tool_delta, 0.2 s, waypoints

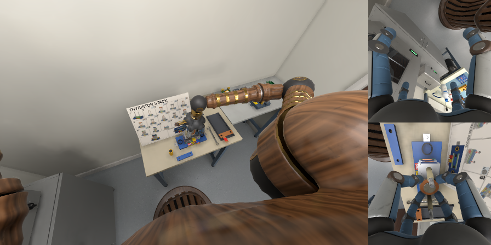R 55 719 433, -6 100 6, 41 -3 91, 48, tips 0 -35 178, 35 0 179, 0 33 179, -33 0 178. L -522 334 -184, 0 100 0, 93 0 38, 195, tips 0 110 179, 110 0 179, 0 -110 179, -110 0 179. Base. Head -22 55. Camera 848, 0 82 57, 100 0 0

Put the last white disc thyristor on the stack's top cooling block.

R503502461500500500506t500496499i504500499m500504499r496500499 L500500500500500500500 B500500500 E500500
